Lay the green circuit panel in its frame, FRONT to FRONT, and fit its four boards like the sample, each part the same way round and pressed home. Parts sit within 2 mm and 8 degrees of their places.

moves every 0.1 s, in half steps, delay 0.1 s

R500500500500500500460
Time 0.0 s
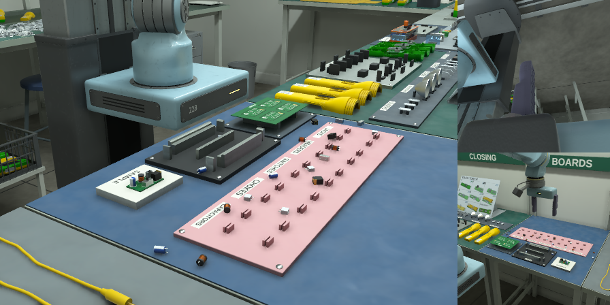C522 R443499447500600499446499416072e455433526

R511514502499498498460
R525534506497494495460
R542558511495490492460
R556574514494488490469
R565584516493486488500
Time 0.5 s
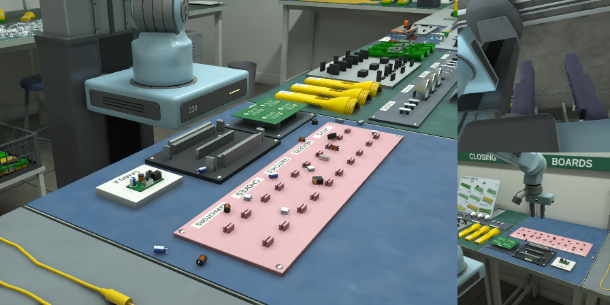C522 R450508448505600497450499413022e456432527

R567590517494484487500
R565588516494486487500
R566588515494486487500
R566590515494484487500
R565588516493484485500
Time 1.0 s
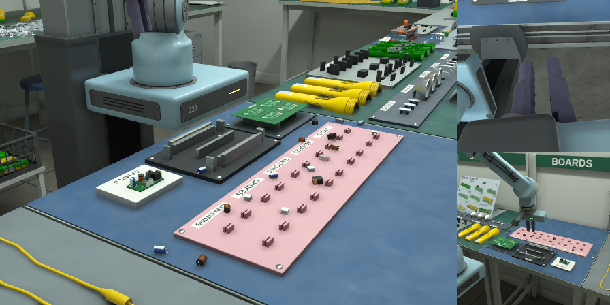C522 R468533453517598493463500407013e457433523

R567590517493486485500
R566588515496486486500
R563588514496484486500
R562588515496486486500
R555580512497488488500
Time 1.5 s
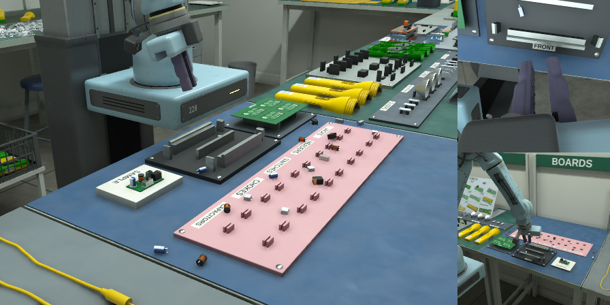C522 R486557457531595492477499403013e456440506

R546572509497490492500
R534562505498494494500
R523548502500496496500
R510528501
R504510500
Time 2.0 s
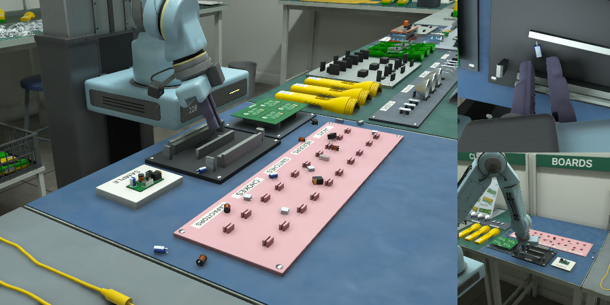C522 R495574459537593494484500401013e449452486

R500502500
hold
hold
R502504499
R505512497499500498500
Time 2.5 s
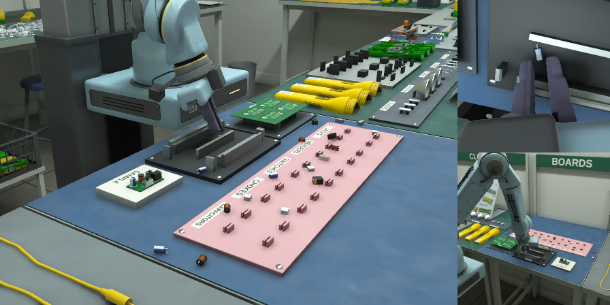C522 R495575459537593494484500401013e449454484

R508516497
R505516497
R503512498
hold
hold
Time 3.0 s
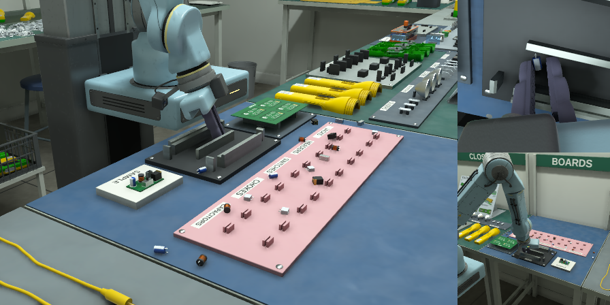C522 R497578458537592493484499401013e447458480

R501500502500500500487
hold
R500500500
hold
hold
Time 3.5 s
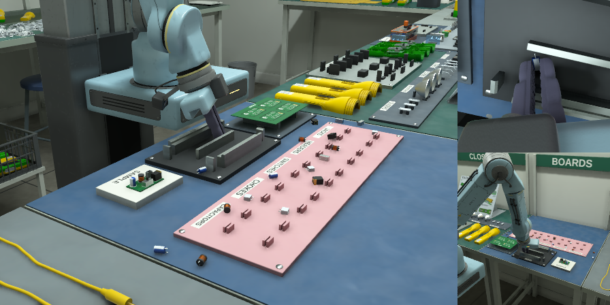C522 R497578458537592493484499401006e447458480

hold
hold
hold
R500492500
R502480499500504500500
R514464496500516504500
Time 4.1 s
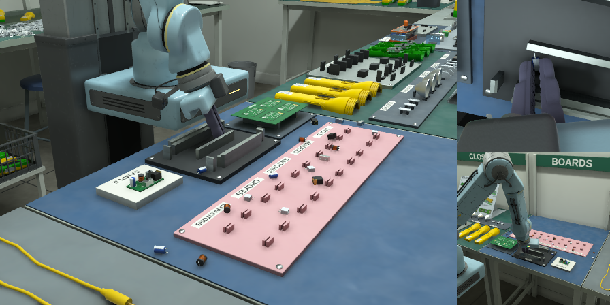C522 R497578458538592493484499401006e447457480

R528456492501530509500
R537464491502536511500
R534482490504538510500
R533492489505538508500e593488531
R534492490505536508500e589492532
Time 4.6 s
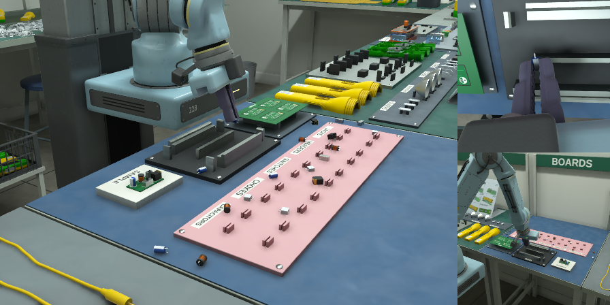C522 R503569457529595486459499409006e466448492

R532492491506536510500e586496531
R533496489506536510500e584504528
R534500490507538507500e581510527
R534500490507538507500e575512526
R542498488510544508500e577516525
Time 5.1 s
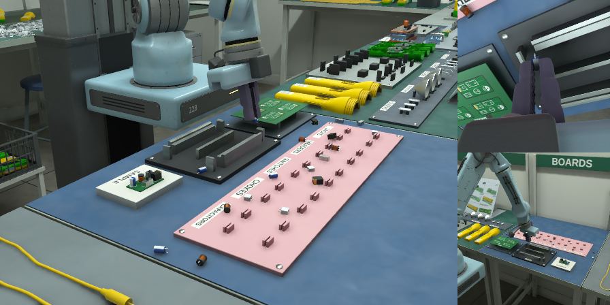C522 R513568454517597484431500428006e489448500

R548500486513552509500e583526523
R554500485518560510500e587534521
R560498483525564510500
R565498480532566510500
R564500481541562505500
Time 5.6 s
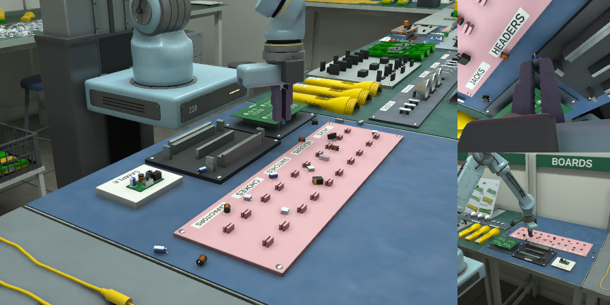C522 R526567450503600495404501470006e511455505

R559500481548554501500e523560438
R553500483552546496500e501562423
R551500484554542492500
R548500486557536485500
R545500486559532481500
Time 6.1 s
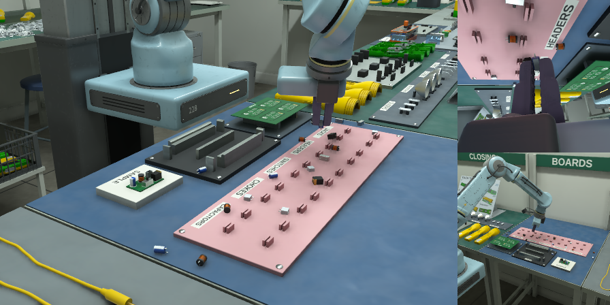C522 R542567446507593536402500519006e518472490

R543502485557532478500
R544504487553532476500
R539510487548528475500
R531516490539522475500
R522526493526516481500
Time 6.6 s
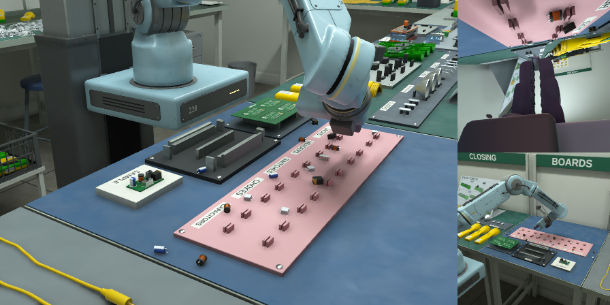C522 R554568443536562570411499546006e511492470

R511532495514510489500
R503520498
R500508500
hold
hold
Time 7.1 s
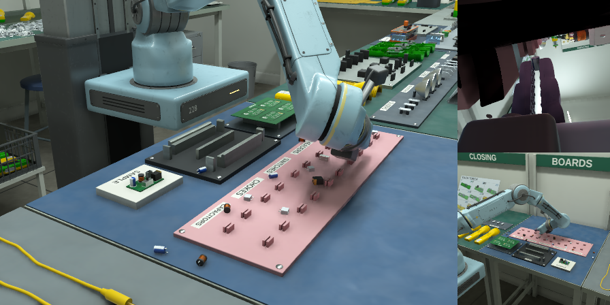C522 R557574442546549574415501553006e509501465

R501502502
R501504502499498498500
R501508502
R498508501
R498508501
R500500500
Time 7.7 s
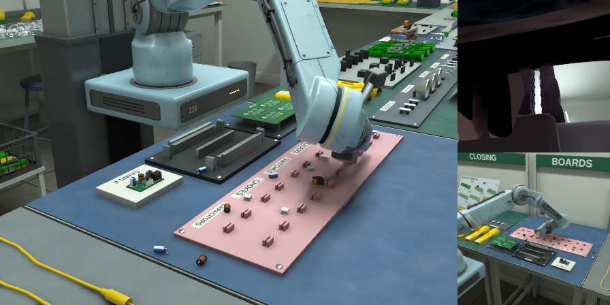C522 R557575442546549574415502552006e509502465

hold
hold
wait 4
R500498500
hold
R498498501
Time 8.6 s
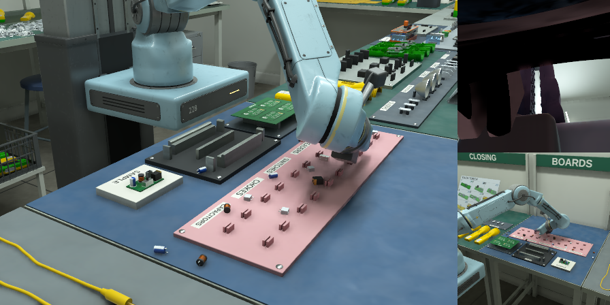C522 R557575442546549574415501552006e509502465

hold
hold
hold
R502498499497514499500
R501498497497528499500
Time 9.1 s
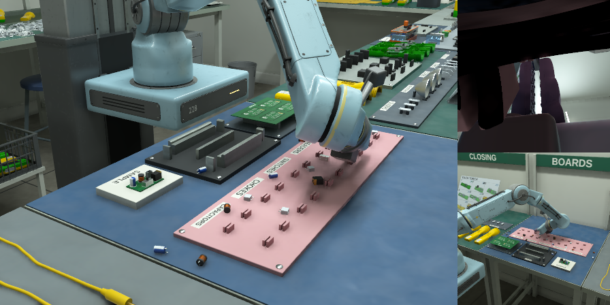C522 R557574442547549573415502553006e509501465

R499496498500532500500
R499498498500530500500
R500498500500518500500
hold
R499502498500502500500
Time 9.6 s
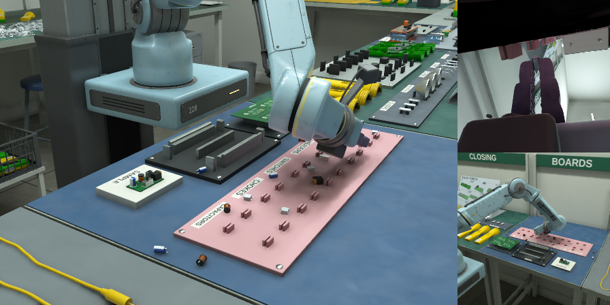C522 R557574442562549561430502571006e508494468

R500500500
hold
hold
hold
R500500500500512500500
R500500500500526500500
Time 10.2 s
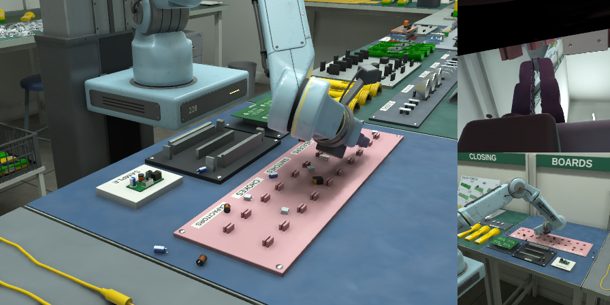C522 R557574442563549560430502571006e508493468

R500498500497532499500
R500500500497532499500
R500500500500532500500
R499500498500532500500
R499500498497532499500
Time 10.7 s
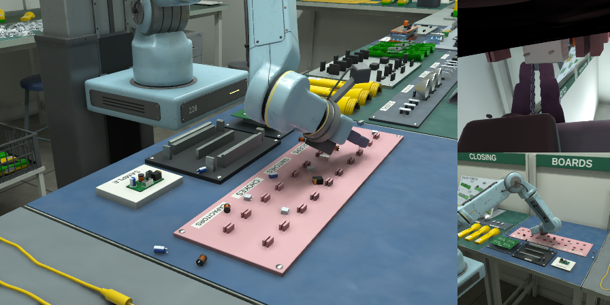C522 R557574441577549540452503588006e509486473

R498500501497530499500
R497498499500520500500
hold
hold
hold
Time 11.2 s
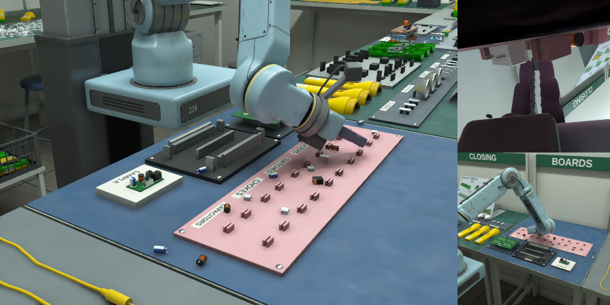C522 R556574441584549523471504596006e510482476

R501502502
R501506502499500498500
R501508502
R500508500
R500506500
R500500500
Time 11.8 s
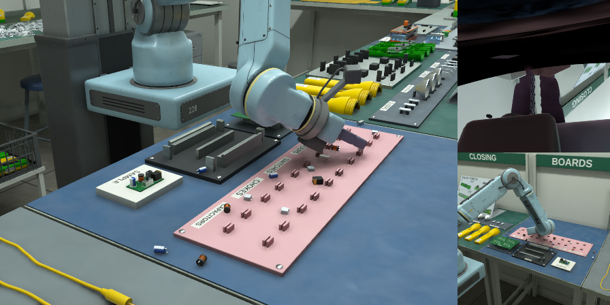C522 R557575441584548523471505596006e511483476

hold
hold
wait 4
R499498498
hold
R500498500
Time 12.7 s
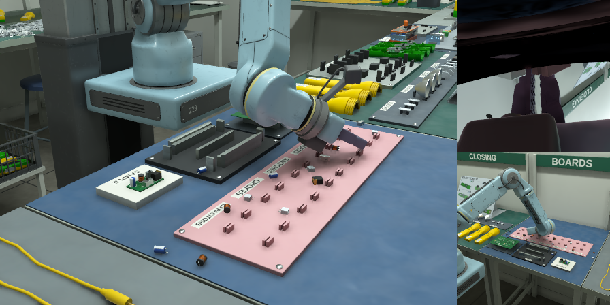C522 R557575441584549523471505596006e510483476

hold
hold
hold
R500498500500486500500
R503498501500474500500
R502500499500468500500
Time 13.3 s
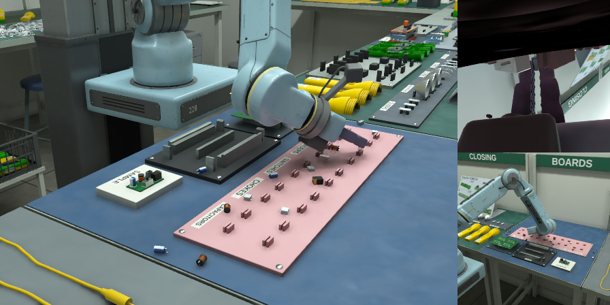C522 R557574442582549529465505593006e510483475

R501500502500468500500
R500500500500468500500
R500500500500468500500
R498500501500468500500
R500498500500470500500
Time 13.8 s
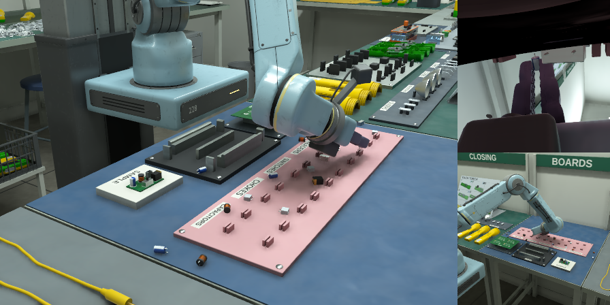C522 R557574442570549552439505579006e508489470

R500500500500482500500
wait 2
R500500500
hold
R500502500
R500504500499498498500
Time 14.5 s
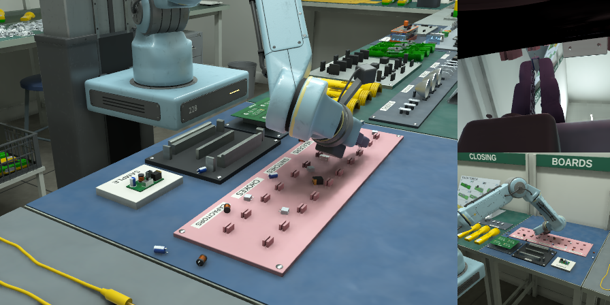C522 R557574442564549559430505572006e507493468

R500508500
R500508500
hold
R500500500
hold
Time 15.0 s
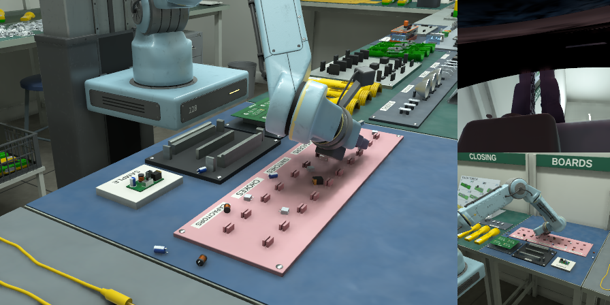C522 R557575442564549559430506571006e507494467

hold
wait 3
R502498499
R502496499
hold
hold
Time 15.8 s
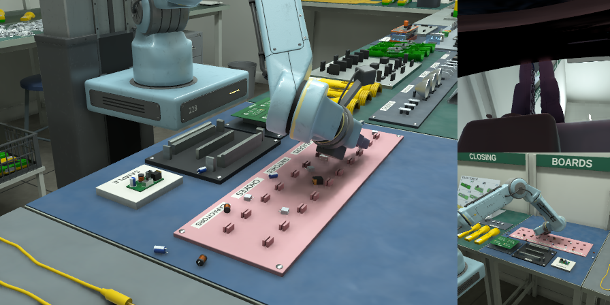C522 R557574442564549559430506571006e507493468

hold
R500500500500514500500
R500500500500528500500
R498498501500534500500
R500498500500534500500
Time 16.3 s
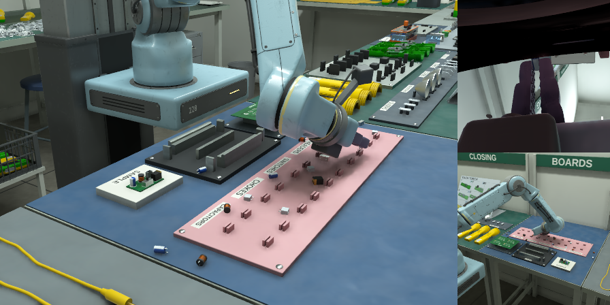C522 R557574442571549550440506580006e508491469

R500500500500532500500
R500500500500532500500
R500500500500532500500
R499498498500532500500
R497500499500532500500
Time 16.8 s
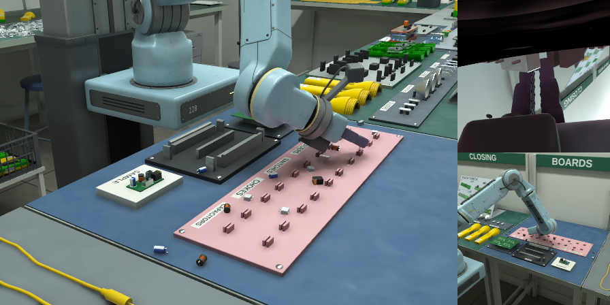C522 R557574442583549527466506594006e509483474

R497498499500534500500
R499498498500534500500
R499500498501530502500
R497500499499518503500
R498500501
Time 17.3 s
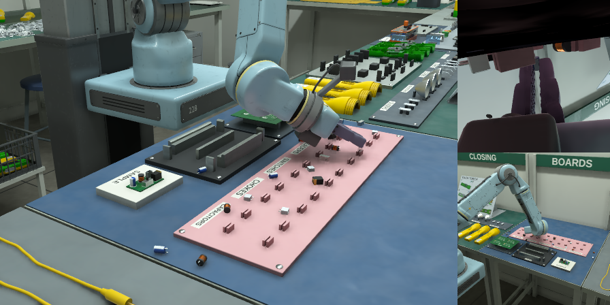C522 R556574441587549502495505600006e511478479

R500502500500502500500
hold
hold
R503498501499486498500
R503498501501472497500
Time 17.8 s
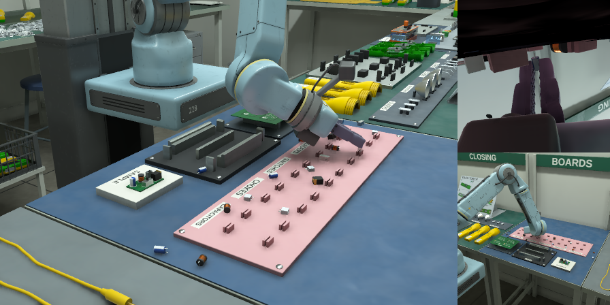C522 R556574441587549502495506600006e512478480

R500500500502466499500
R498500501500468500500
R501498502500480500500
hold
hold
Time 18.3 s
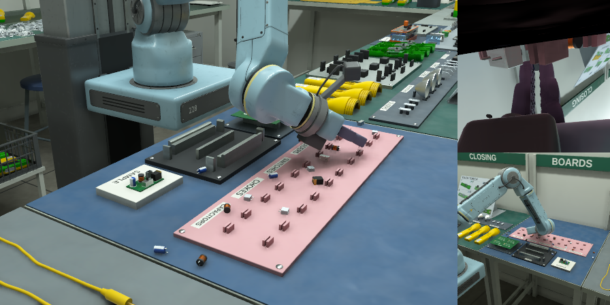C522 R557574441585548522472505596006e509481475

hold
R500502500
R500506500
R499508498
R499508498
R500506500
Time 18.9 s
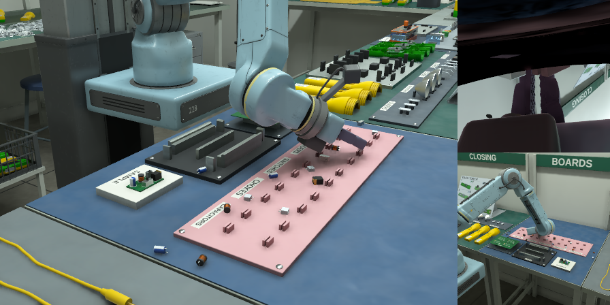C522 R557575441585548522472505596006e509482475

R500500500
hold
hold
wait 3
R500498500
hold
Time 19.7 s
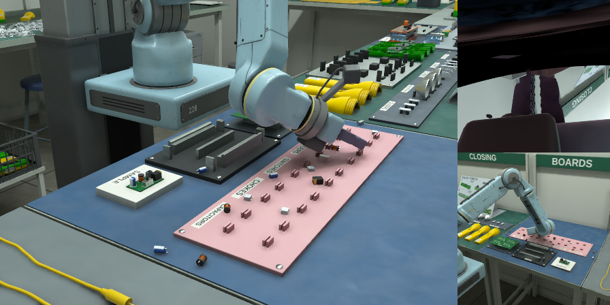C522 R557575441585548522472505596006e509482475

R500498500
hold
hold
R501498502500486500500
R504498502500470500500
R503500501500464500500
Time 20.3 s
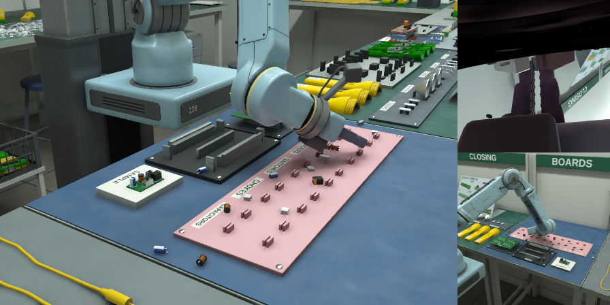C522 R557574442583549528465505593006e508482474

R501500502500462500500
R499500503500462500500
R501500502500462500500
R501500502500464500500
R501500502500464500500
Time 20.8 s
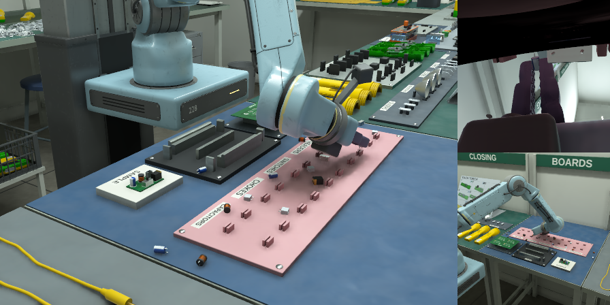C522 R557574442568549555435506576006e507490469

R501500502500462500500
R500500500500462500500
R500500500500464500500
R500500500500464500500
R500500500500462500500
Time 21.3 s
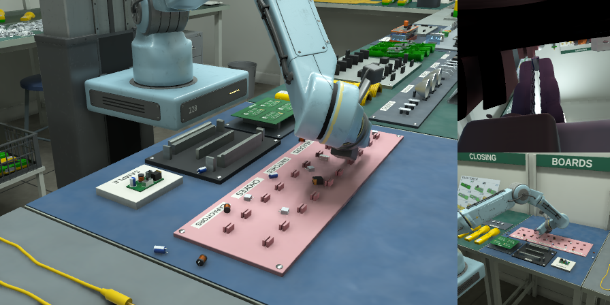C522 R557574442545549574413505549006e506500464

R497498499500466500500
R499500498500478500500
hold
hold
hold
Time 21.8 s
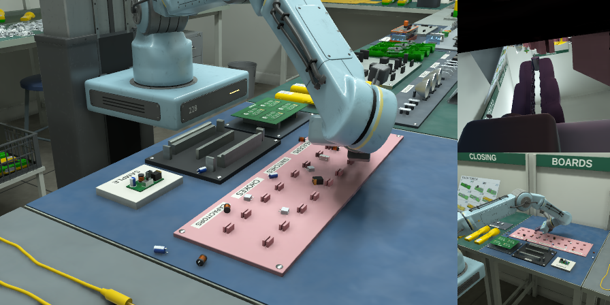C522 R557574442529550582405505530006e507508462

R501500502500488500500
R499500503500474500500
R499502503500468500500
R499500503500468500500
R501500502503470501500
